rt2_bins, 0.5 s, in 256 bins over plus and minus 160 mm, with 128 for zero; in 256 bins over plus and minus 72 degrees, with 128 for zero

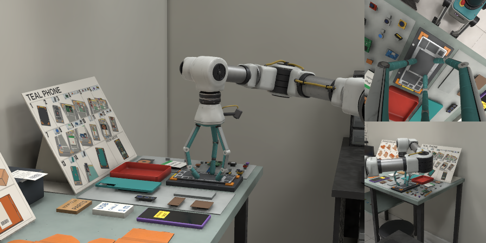R 545 -133 27, 0 0 -100, 0 100 0, 53, tips 0 -33 199, 29 16 199, -29 16 199. Base. Camera 153 1343 476, 30 -93 -19, -95 -30 0

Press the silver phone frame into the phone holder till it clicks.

0 127 128 121 128 128 128 176 128 128 128 128 128 128 128 128 128 128 128 128
